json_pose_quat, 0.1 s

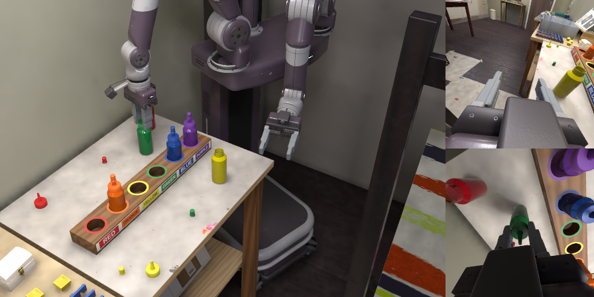R 16 -481 112, -1 0 -100, 99 11 -1, 32. L 346 -253 92, 52 -81 -26, -84 -54 0, 68. Base. Camera 1146 -1083 997, -61 49 -62, 63 78 0
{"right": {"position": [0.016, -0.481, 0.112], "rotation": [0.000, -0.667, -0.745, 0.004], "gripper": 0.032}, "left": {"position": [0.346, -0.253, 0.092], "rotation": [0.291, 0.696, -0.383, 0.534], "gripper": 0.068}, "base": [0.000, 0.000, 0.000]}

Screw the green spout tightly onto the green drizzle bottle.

{"right": {"position": [0.016, -0.480, 0.121], "rotation": [0.001, -0.667, -0.745, 0.002], "gripper": 0.022}, "left": {"position": [0.347, -0.253, 0.095], "rotation": [0.291, 0.696, -0.383, 0.533]}}
